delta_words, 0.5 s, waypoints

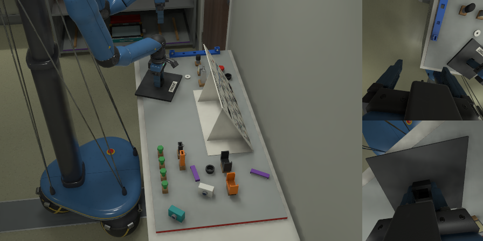R -101 1308 1623, 0 100 0, 28 0 96, 40. L -103 1116 1910, 0 100 0, 13 0 -99, 94. Base. Camera 1348, 0 70 72, 100 0 0

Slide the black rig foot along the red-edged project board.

R left 12 up 7 near 30 cw 33 close 12 L left 1 up 1 near 1 tipaway 0 B500500500
